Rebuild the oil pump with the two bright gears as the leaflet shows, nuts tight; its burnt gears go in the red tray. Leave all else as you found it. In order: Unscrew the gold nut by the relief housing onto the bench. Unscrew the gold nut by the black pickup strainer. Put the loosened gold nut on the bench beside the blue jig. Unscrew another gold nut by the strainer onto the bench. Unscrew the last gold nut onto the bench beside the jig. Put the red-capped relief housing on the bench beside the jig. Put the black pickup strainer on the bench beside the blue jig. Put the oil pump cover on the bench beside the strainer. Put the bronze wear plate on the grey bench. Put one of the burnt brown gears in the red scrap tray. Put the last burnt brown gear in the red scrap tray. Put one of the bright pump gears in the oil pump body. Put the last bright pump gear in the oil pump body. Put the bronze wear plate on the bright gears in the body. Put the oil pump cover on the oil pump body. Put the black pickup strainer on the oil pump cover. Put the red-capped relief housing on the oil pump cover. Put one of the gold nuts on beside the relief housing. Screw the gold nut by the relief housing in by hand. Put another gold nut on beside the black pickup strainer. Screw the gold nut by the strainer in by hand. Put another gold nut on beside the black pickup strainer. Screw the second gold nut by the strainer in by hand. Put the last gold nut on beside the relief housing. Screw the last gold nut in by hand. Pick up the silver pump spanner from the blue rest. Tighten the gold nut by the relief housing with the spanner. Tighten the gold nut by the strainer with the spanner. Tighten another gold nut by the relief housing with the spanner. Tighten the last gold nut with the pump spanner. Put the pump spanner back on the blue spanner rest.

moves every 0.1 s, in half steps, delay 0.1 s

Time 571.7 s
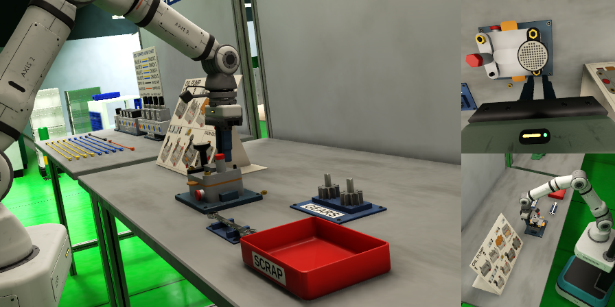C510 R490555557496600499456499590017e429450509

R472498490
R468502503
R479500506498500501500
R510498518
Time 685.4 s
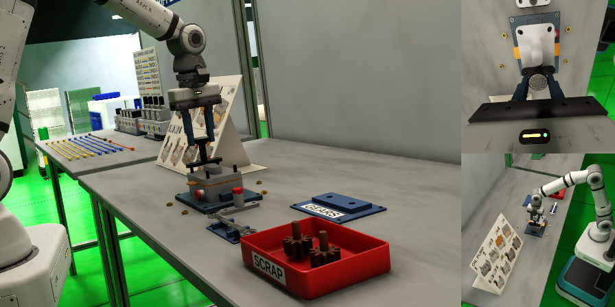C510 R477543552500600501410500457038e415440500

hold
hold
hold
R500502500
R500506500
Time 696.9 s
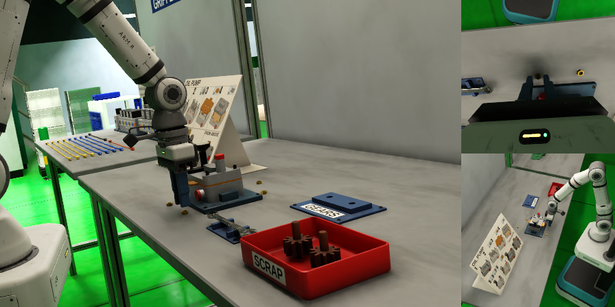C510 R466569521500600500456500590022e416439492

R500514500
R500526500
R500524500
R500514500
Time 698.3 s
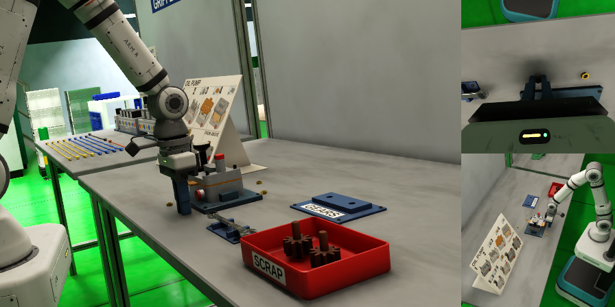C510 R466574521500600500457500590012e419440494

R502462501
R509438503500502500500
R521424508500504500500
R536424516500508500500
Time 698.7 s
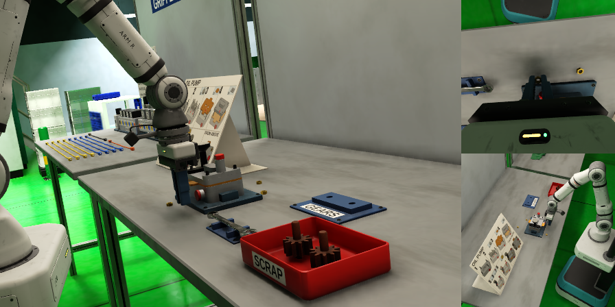C510 R467564521500600500458500591012e413437490

R549430523500510500500
R551452524500510500500
R544480522500510500500
R529500514
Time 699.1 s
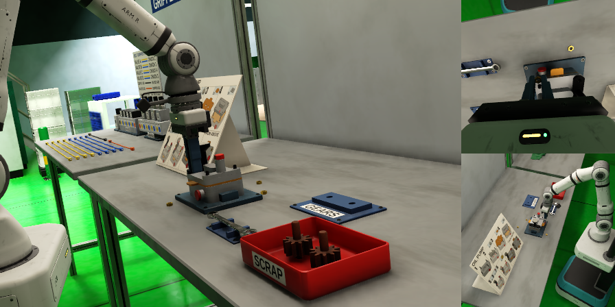C510 R477552526500600500464500593012e414438491

R514502506500504500500
hold
hold
hold
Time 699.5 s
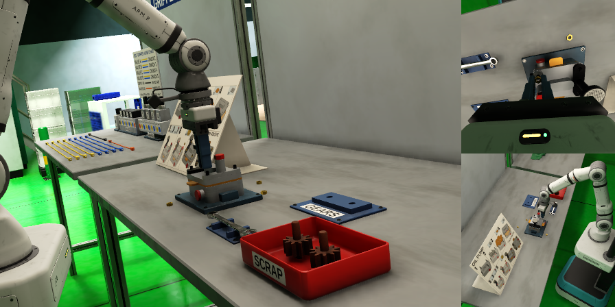C510 R480552528500600500467500594012e415438491

hold
R500502500
hold
R500504500
R500506500
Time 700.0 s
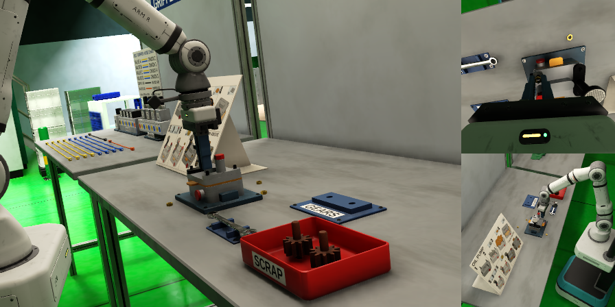C510 R480553528500600500467500594012e416438491

R500508500
R500508500
R500506500
R500506500
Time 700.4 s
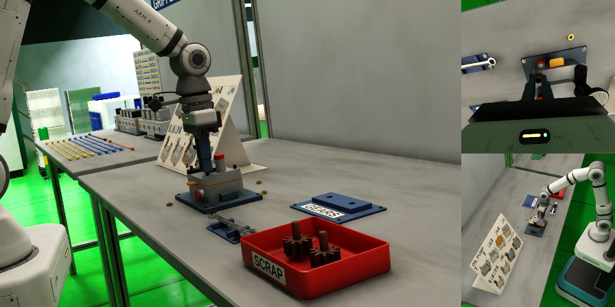C510 R480554528500600500467500594012e417439492

hold
hold
R498502501500500500510
R498502501500500500505
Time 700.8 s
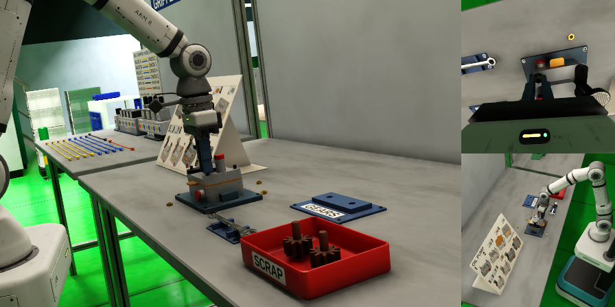C510 R480555528500600500467500594014e417439492

hold
hold
hold
hold
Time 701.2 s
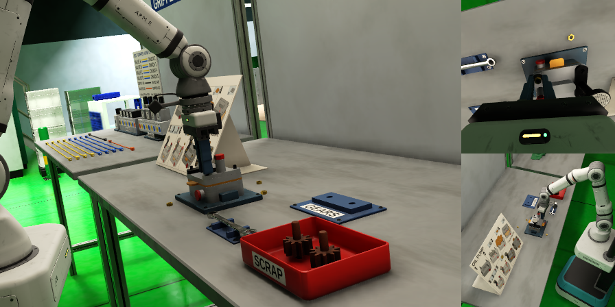C510 R480555528500600500467500594017e417439492

R502498499500494500500
R502498499500482500500
R492500494500480500500
R476500484
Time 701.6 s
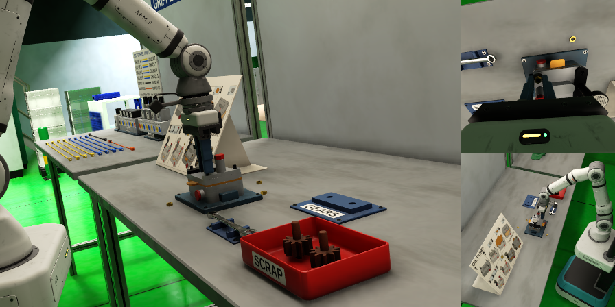C510 R479555527500600500458500591017e416439492

R490500488
R531500507
R548504521
R532502522
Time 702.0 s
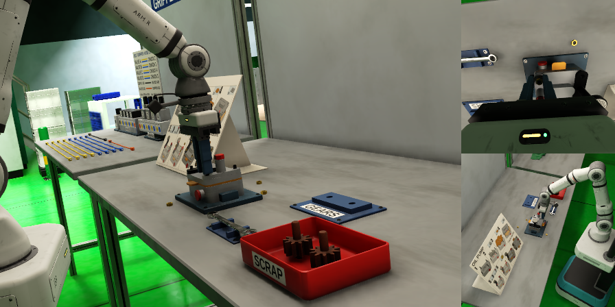C510 R482555528499600500457499590017e419440493

R488498508
R449498490
R448500478
R469498480
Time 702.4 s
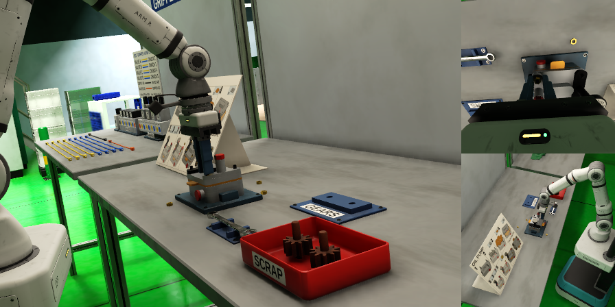C510 R477555527500600500457500590017e415438491

R510498493
R551502510
R551502523
R530502522
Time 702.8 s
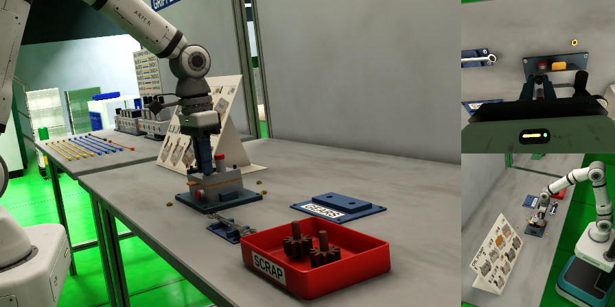C510 R483555528499600500457499590017e419440493

R487500506
R449498490
R446498479
R471498479
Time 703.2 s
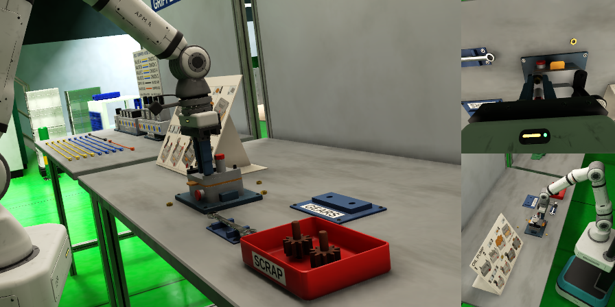C510 R476555527500600500457500590017e415438491

R512500492
R550502508
R551502523
R532500522
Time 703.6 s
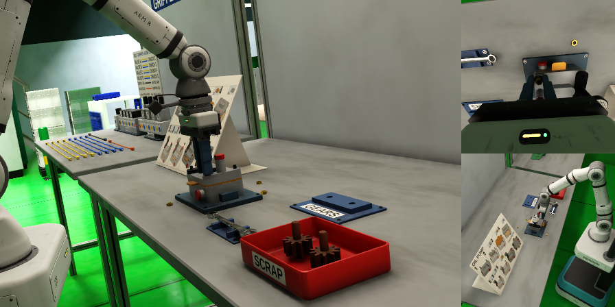C510 R482555528499600501457499590018e419440493

R490500507
R449500490
R447498476
R469496480
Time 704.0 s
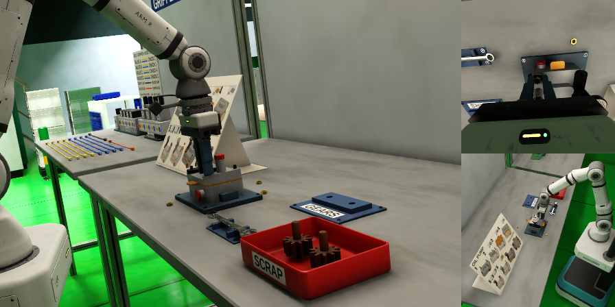C510 R477555526500600500457500590017e415438491

R513498494
R551504510
R551504523
R529502521
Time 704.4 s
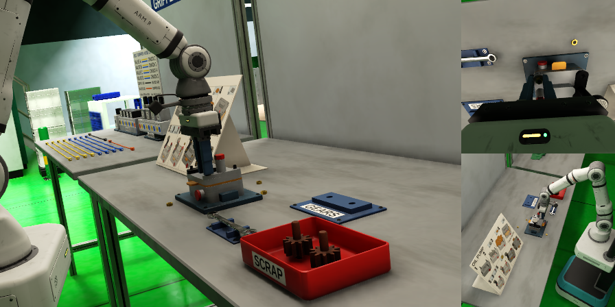C510 R482555528499600500457499590018e419440493

R488498508
R449498490
R448498478
R469498480
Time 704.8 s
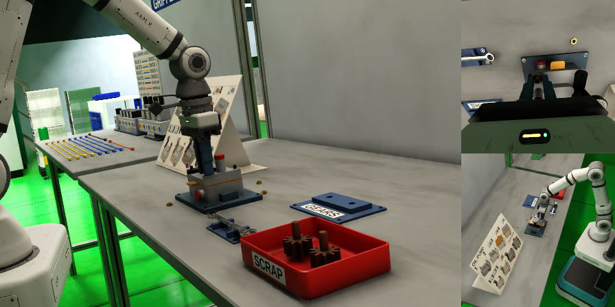C510 R477555527500600500457500590017e415438491

R495498485
hold
hold
hold
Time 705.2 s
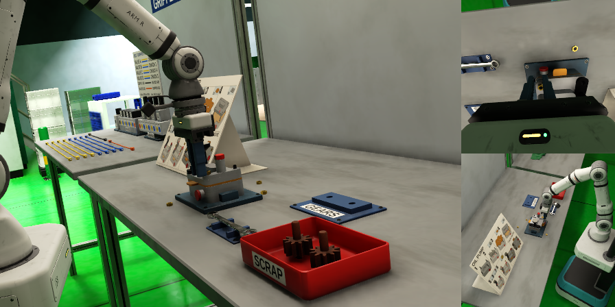C510 R476555525500600500457500590017e414438490

hold
R531502512
R555502523
R546502528
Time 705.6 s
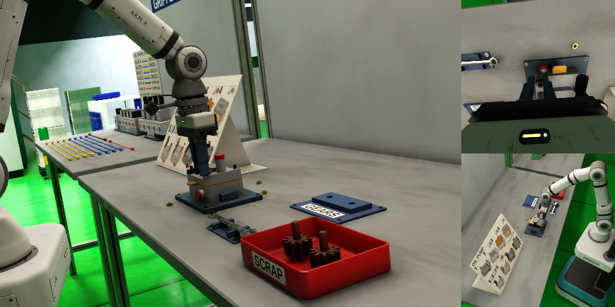C510 R481555528499600500457499590017e418440492

R511502516
R466500498
R442498482
R456498478
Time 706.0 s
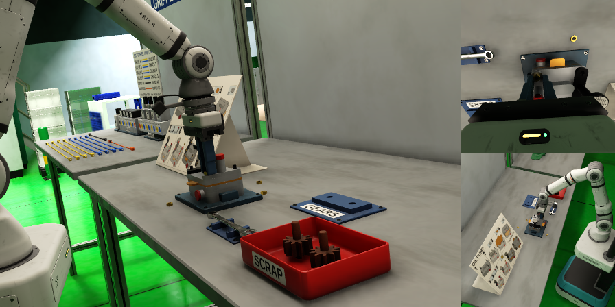C510 R478556527500600500457500590018e416439492

R487498485
R534500500
R557502516
R543500525
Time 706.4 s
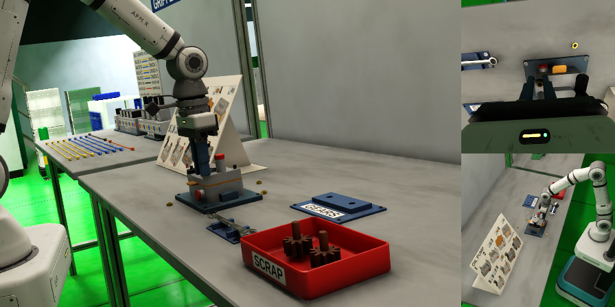C510 R481555528499600500457499590017e418440493

R511502516
R466498500
R442498482
R458498471
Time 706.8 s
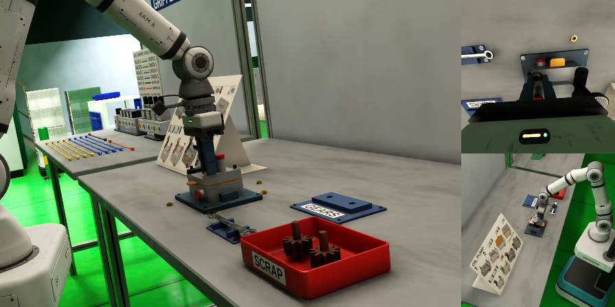C510 R478556527500600500457500590017e416439492

R483498472
R517500493
R528502517
R519500528
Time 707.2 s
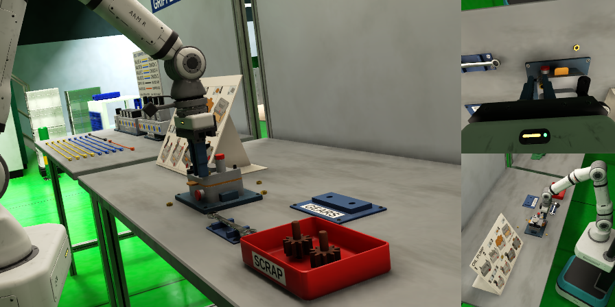C510 R477556525499600500457499590017e416439491

R512500526
R487502506
R467500493
R473500481
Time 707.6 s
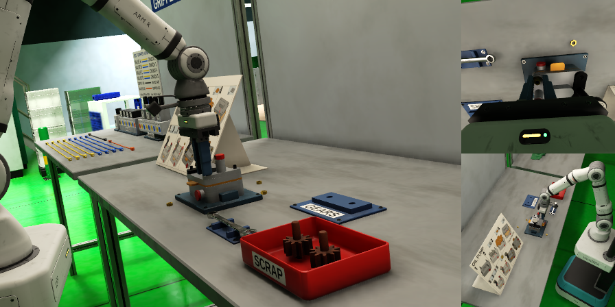C510 R477556527501600500457500590017e415438492

R493498475
R521500492
R530500516
R519500528
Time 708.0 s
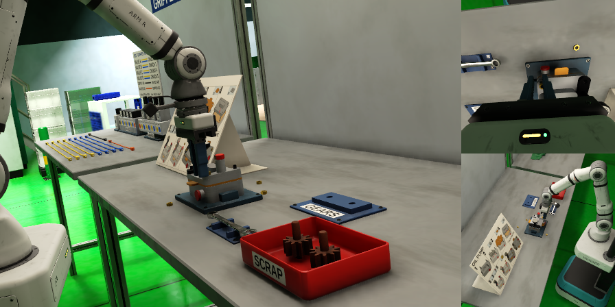C510 R477556524498600499457500590016e416439491

R514500531
R497500518
R474502495
R476500484
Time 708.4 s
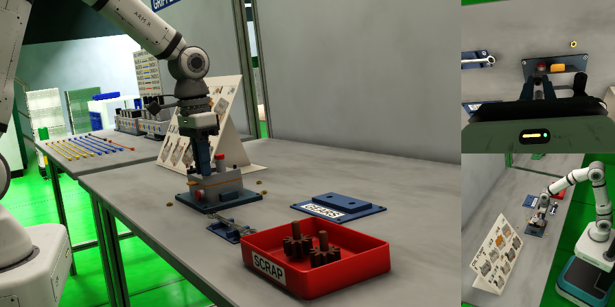C510 R477556527500600500457500590017e415438492

R499500477
R522500491
R527500515500500500503
R522498525
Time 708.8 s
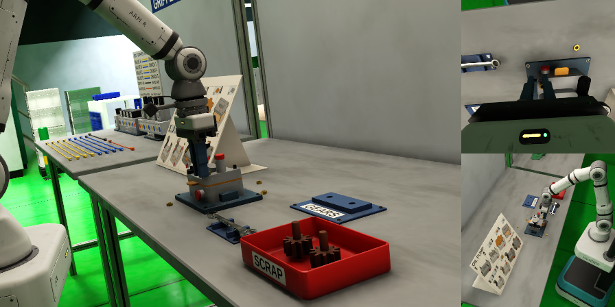C510 R477556524498600499457500590016e416439491

R523496527503500497500
hold
hold
R498498501
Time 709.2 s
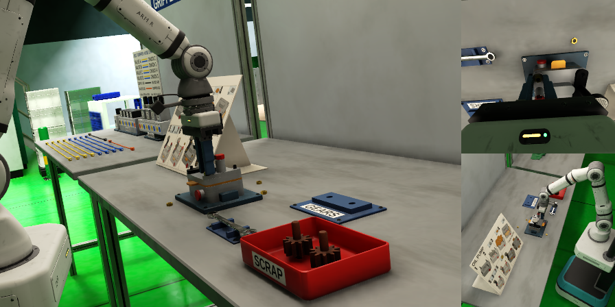C510 R480555528499600501457499590020e417439492

hold
hold
hold
R498486501
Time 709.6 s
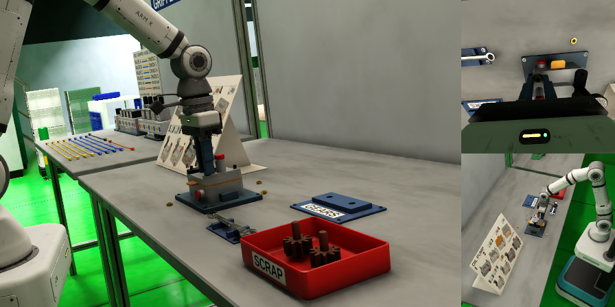C510 R480555528500600501457499590020e417439492

R491474505
R470474517
R449486532
R433502543
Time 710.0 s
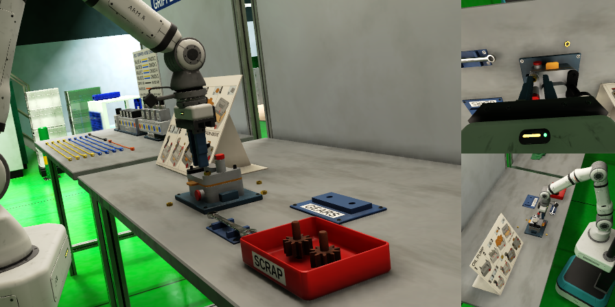C510 R474551531500600501457499590020e412437491

R428514546
R431528541500498500500
R442540536
R455554526
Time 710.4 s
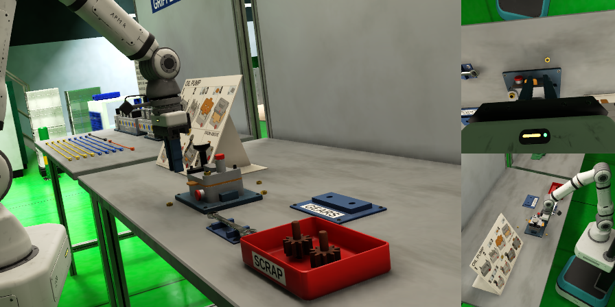C510 R460556540500600500456500590020e408437494

R470562517
R484556509
R493542504
R499522502
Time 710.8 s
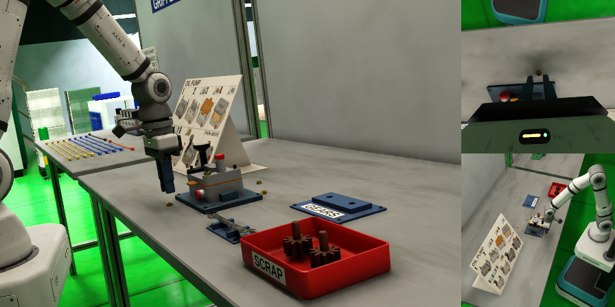C510 R456568542500600500456500590020e412439501

R500508500
hold
hold
hold
R498514499
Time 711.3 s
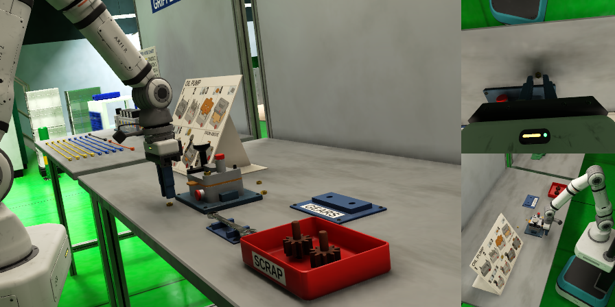C510 R456569542500600500456500590020e413440501

R498526499
R498524499
R498514499
hold
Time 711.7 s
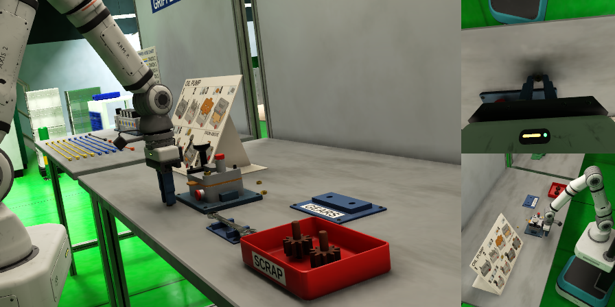C510 R455573542500600500456500590020e415441503

hold
R502500501
hold
R500500500
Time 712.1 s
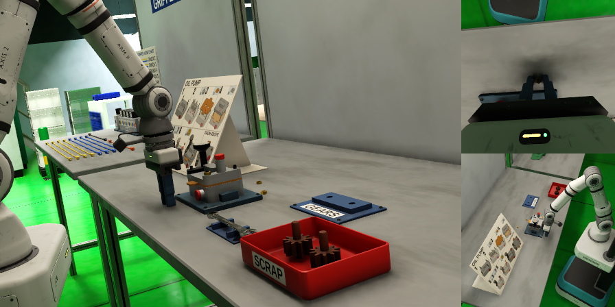C510 R455574542500600500456500590020e415441504

hold
R500500500501500502480
R500500500
R500500500500500500500
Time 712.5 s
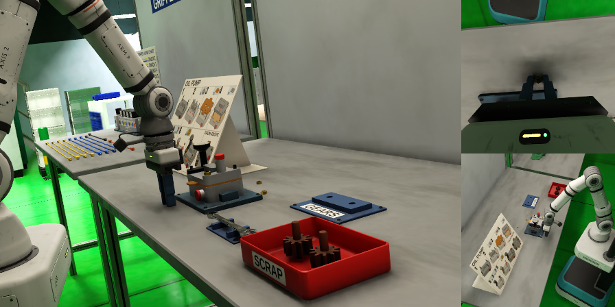C510 R455574542499600501456499590012e415441504

hold
R500494500
R502474501
R505450503
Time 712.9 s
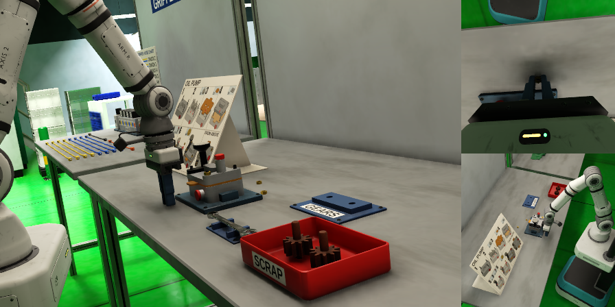C510 R455572542499600500456499590012e414441502

R514430506
R529422512
R547426519
R557440525498502501500
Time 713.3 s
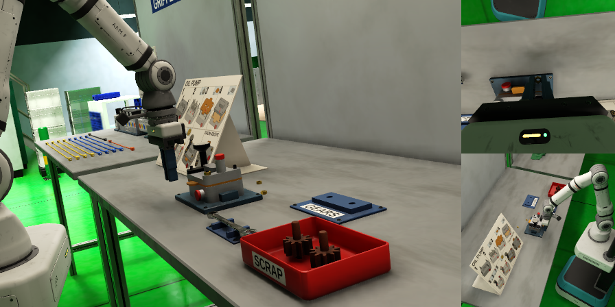C510 R461556545499600501456499590012e410438497

R552468522
R541492517499500498500
R524502510
hold
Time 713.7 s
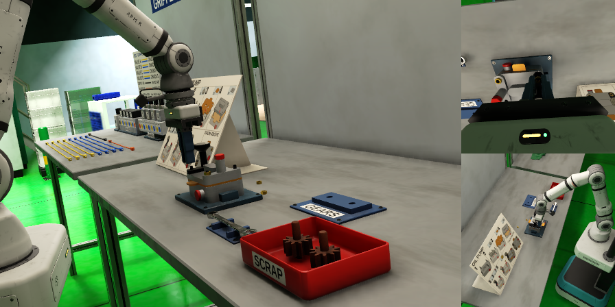C510 R470552549500600500457500590012e414440500

R501500502
hold
hold
hold
hold
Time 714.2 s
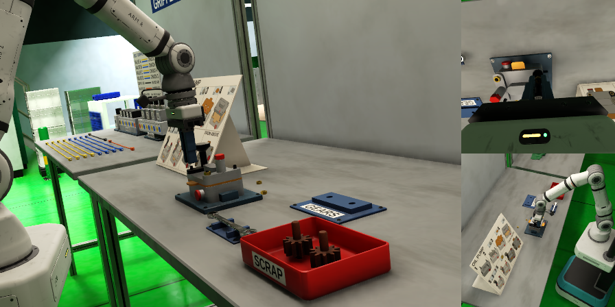C510 R470552549500600500457500590012e414440500

R499502498
R499504498
R499506498
R500508500
R500508500
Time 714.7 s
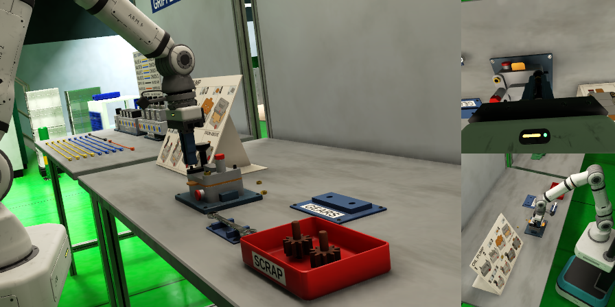C510 R470553549500600500457500590012e414440500

R500508500
hold
R500502500
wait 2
R500502500500500500510
R500502500500500500505
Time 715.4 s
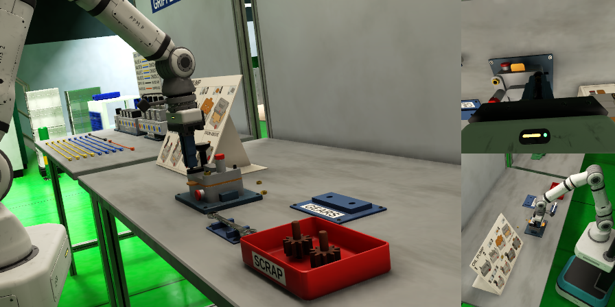C510 R470554549500600500457500590012e415440500

hold
hold
R490500495504500493500
R476500484511500480500
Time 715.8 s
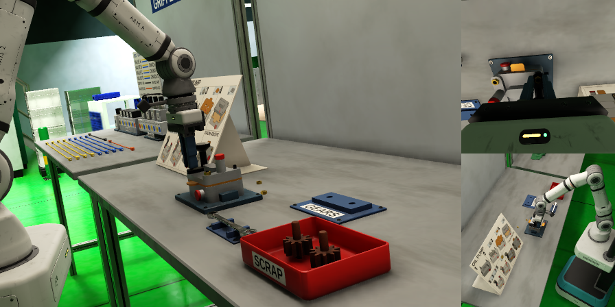C510 R470555549500600500457500590017e413440500

R490498488516500470500
R529498508517500466500
R546498522511500474500
R528498523
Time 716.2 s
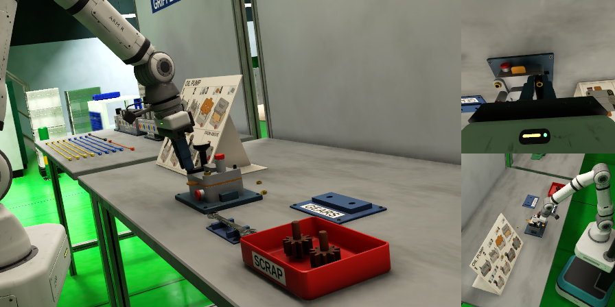C510 R471555549521597511456499590017e408437496

R486500510499500504500
R451500490491500519500
R446500479490500524500
R470498482494500514500
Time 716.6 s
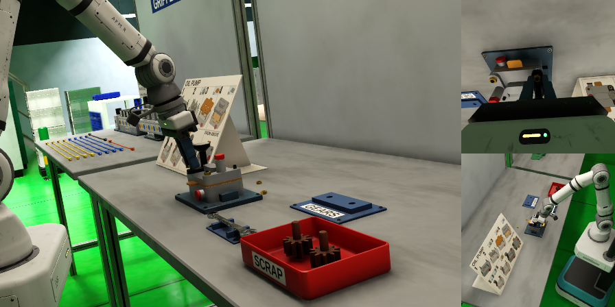C510 R468555548516598508457500590018e407437496

R510498493501500498500
R548500509509500481500
R549500523512500478500
R525498522
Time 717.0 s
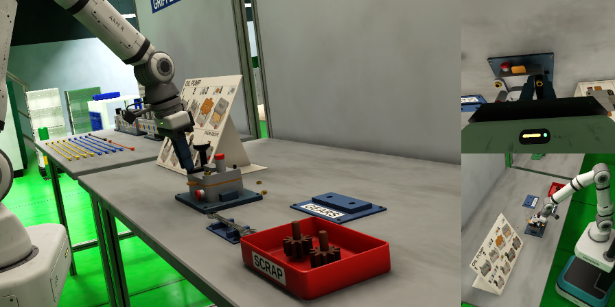C510 R471555549521597511456499590017e408437496

R488500508499500502500
R451502490489500520500
R446500479488500524500
R470498482
